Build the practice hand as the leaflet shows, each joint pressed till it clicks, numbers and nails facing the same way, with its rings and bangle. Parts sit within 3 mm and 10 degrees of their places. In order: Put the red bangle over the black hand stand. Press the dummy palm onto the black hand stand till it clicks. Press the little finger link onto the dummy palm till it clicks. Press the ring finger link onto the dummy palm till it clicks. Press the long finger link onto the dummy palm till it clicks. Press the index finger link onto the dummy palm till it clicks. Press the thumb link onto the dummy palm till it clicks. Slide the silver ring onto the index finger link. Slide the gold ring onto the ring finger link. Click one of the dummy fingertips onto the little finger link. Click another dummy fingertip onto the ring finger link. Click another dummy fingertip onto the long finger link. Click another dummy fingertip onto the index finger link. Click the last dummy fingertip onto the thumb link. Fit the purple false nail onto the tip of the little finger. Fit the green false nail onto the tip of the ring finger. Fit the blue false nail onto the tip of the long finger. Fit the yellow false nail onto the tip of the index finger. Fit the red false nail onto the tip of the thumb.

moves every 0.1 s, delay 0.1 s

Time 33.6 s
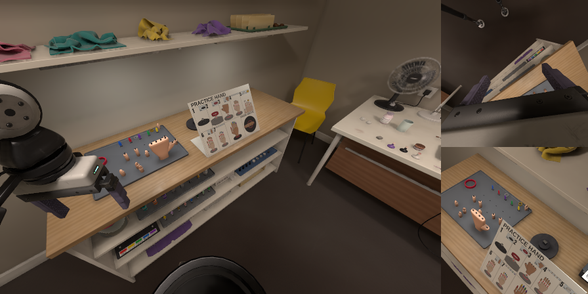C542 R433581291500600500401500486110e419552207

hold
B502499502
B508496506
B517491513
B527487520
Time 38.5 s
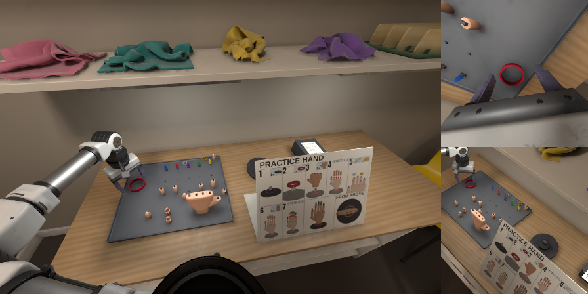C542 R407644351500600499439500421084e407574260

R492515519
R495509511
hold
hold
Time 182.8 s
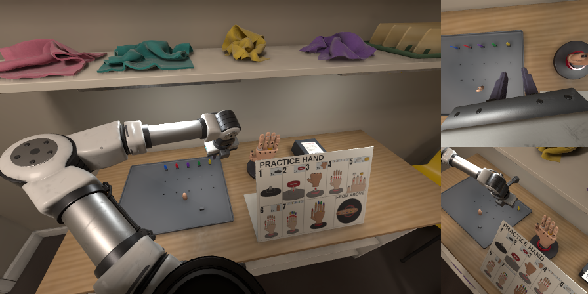C542 R495617364486592538592498539030e426553297

R476512484496464498500
R477513484497464496500
R476513484498464495500
R476512484499464495500
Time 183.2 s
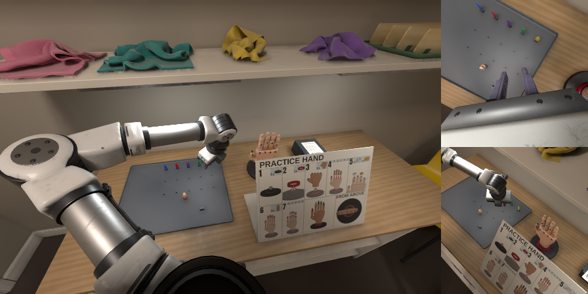C542 R484623357474594520555497584030e425553296

R477512485499463496500
R478513485498464495500
R478513485498464495500
R479513484498464495500
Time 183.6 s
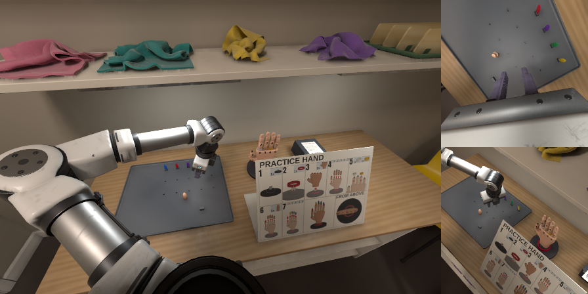C542 R475628351474596506511497599030e422555292

R481514485498464496500
R482517486498466496500e491504486
R482521488499478497500
R482523489500491499500
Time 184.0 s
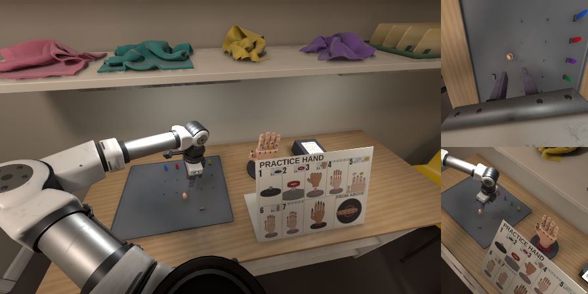C542 R466636345481598491460500592030e417559285

R485524491
R488521493
R493513496
hold
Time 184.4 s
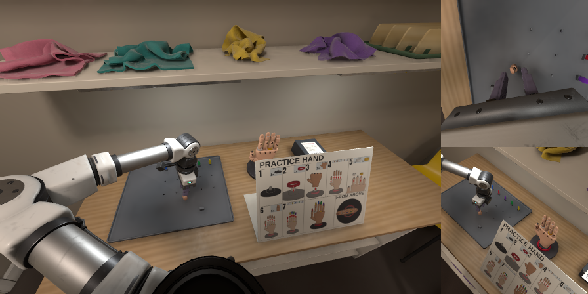C542 R461644342481598491458500591030e414563282

hold
hold
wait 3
R500507498500498500500
R500514497500496500500
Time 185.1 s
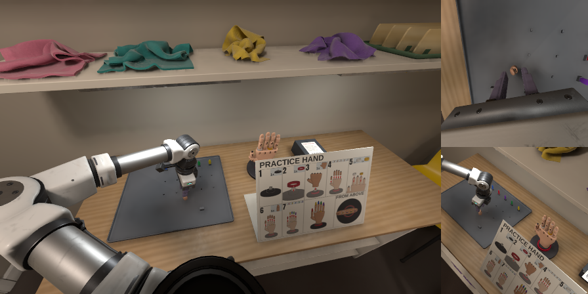C542 R461645341481598491458500591030e414564281

R501517498
R500517500
R500517500
R500515500
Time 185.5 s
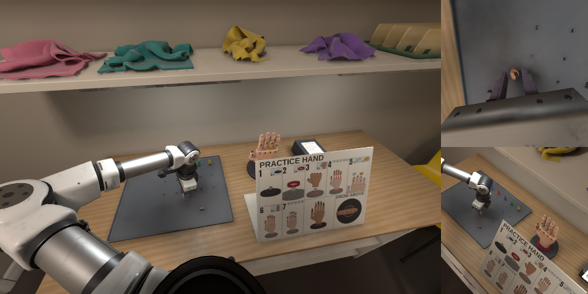C542 R461652341481598491455500590030e414566282

R500509500
hold
hold
R500500499500500500470
hold
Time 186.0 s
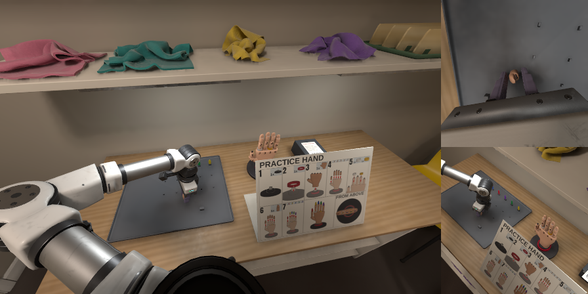C542 R461655341481598491455500590030e414569283

R500500500
hold
hold
hold
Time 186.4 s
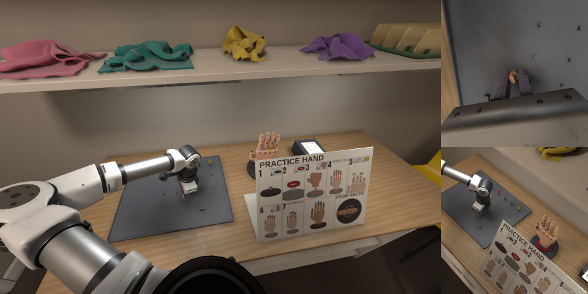C542 R461655341481598491455500590017e414569283

hold
hold
R500494500
R501488500500501500500
R503482502500507500500
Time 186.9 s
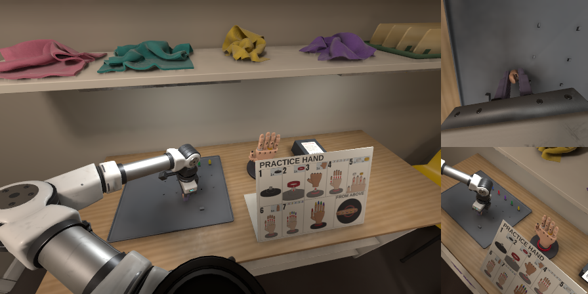C542 R461653341481598491456500590017e414568283

R507480505500515500500
R512481509500524500500
R517484512500531500500
R519486514500535500500
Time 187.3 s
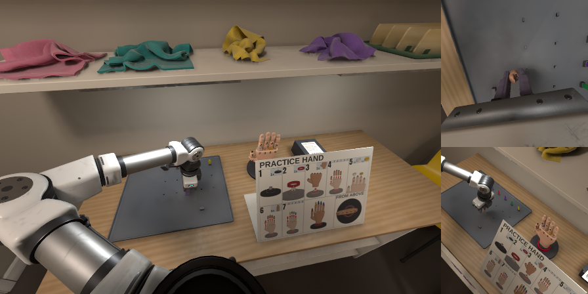C542 R465645343479598496480500598017e415563284

R520487514500536500500
R521489514500536499500
R522490515500536499500
R522490515501536500500
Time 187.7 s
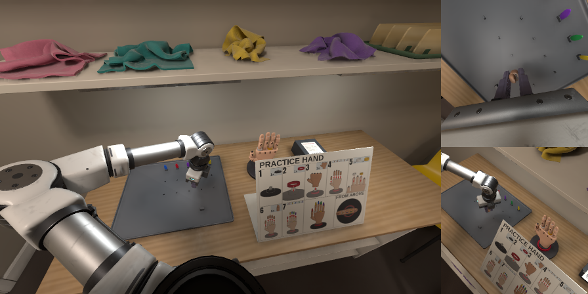C542 R473640349481598506533500595017e418560288

R522490515501536500500
R522491514500536500500
R523491514500536500500
R523491514500536500500
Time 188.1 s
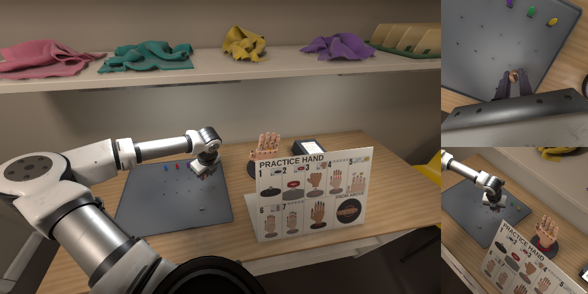C542 R484636356487598516580500560017e421559293

R523491514500536499500
R523491514500536499500
R523490514501536500500
R524490513501536500500
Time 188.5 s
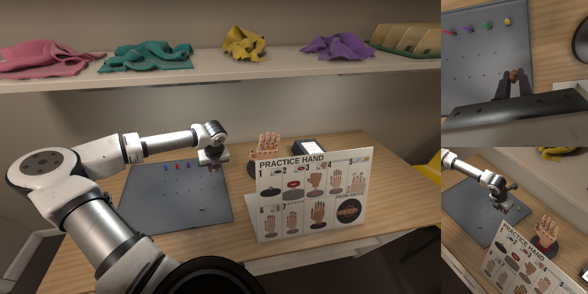C542 R494632362498598520599500511017e423560297

R523490513500536500500e506510512
R523491513500536500500e507510513
R523491513500536500500
R524490512500536500500
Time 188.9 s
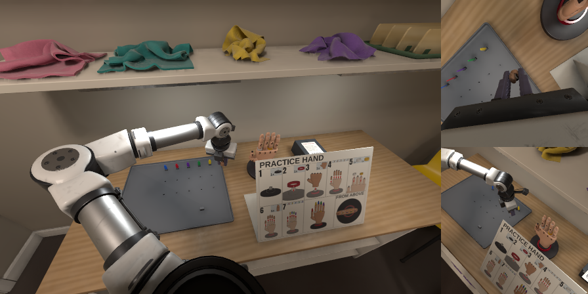C542 R503628367507598519594500465017e426563301

R523491512500536499500
R522491512501536499500
R522491512501536500500
R523491511501536500500
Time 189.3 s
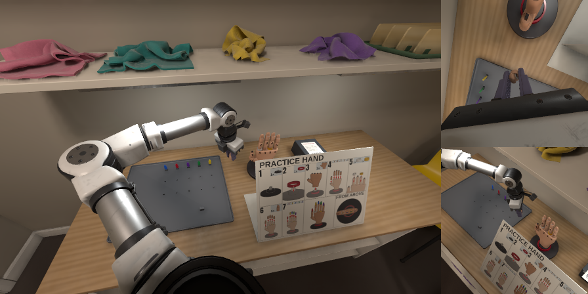C542 R512624372516598513563500423017e431566308

R523490511500536500500
R522490512500536500500
R522491511500534500500
R525494509501526500500
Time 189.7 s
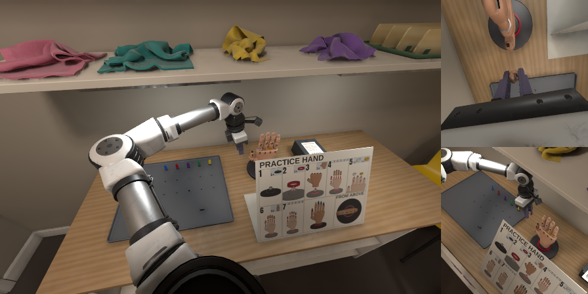C542 R523620377521598502510499401017e442569318

R528496507501516500500
R527499505500508500500
R523502503
R514503502
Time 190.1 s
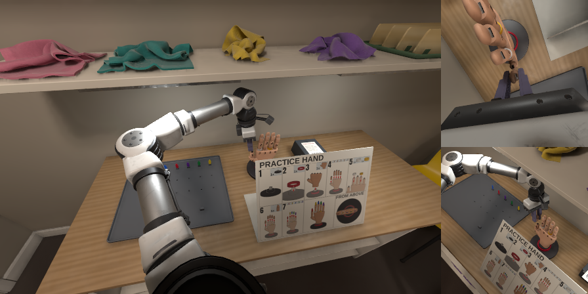C542 R533619379521598498494499400017e449569323

R505501501
hold
hold
hold
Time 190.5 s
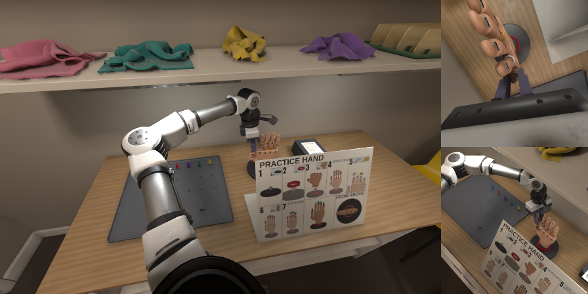C542 R536619379521598499495500400017e452569325

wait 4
R500501500
R499503500
R499504499
R499505499
R500506500
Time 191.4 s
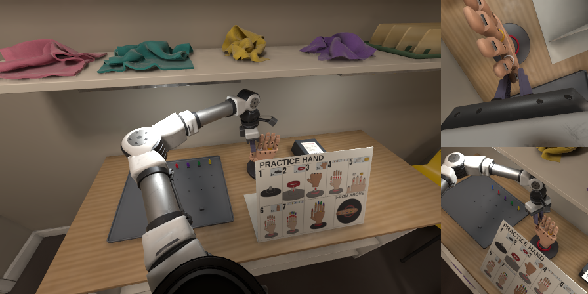C542 R535621379521598499495500400017e452570325

R500506501
R500507500
R500508500
R500510500
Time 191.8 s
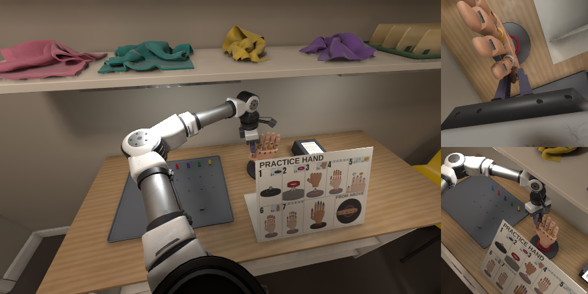C542 R535622380521598499495500400017e452571325

R500511500
R500512500
R500509500
hold
